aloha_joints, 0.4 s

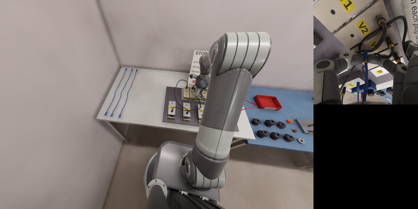R joints -10 31 -14 101 -20 60 15, 597 -50 890, -4 -17 -98, 86 -51 5, 6, tips 0 -16 158, 30 95 176, 0 13 160, -30 94 176. Torso joints 690. Base. Head 13 57. Camera 6 172 1546, 53 12 -84, 22 -98 0
[-0.179, 0.534, -0.236, 1.765, -0.346, 1.046, 0.269, 0.04, 0.000, -0.016, 0.158, 0.030, 0.095, 0.176, 0.000, 0.013, 0.160, -0.030, 0.094, 0.176, 0.690, 0.000, 0.000, 0.000, 0.220, 0.997]

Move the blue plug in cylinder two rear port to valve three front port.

[-0.174, 0.555, -0.233, 1.764, -0.337, 1.029, 0.272, 0.00, 0.000, 0.002, 0.146, 0.030, 0.094, 0.177, 0.000, -0.015, 0.141, -0.030, 0.094, 0.176, 0.689, 0.000, 0.000, 0.000, 0.219, 0.997]
